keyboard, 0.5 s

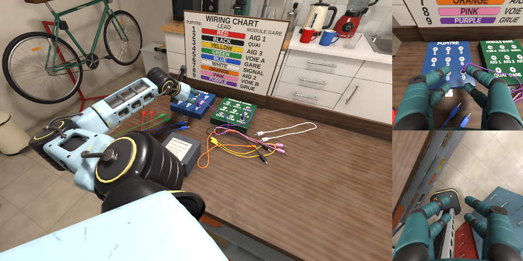R 431 335 -205, 0 100 0, 18 0 -98, 25, tips 19 -20 131, 19 20 131, -19 20 131, -19 -20 131. L -28 419 652, 38 66 64, 87 -1 -50, 26, tips 18 21 131, 19 -20 131, -19 -21 131, -19 20 131. Base. Head 66 44. Camera 531, 0 69 72, 100 0 0

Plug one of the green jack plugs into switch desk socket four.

R> x1 L> a43 r13 w3 k12 q39 j1 x1
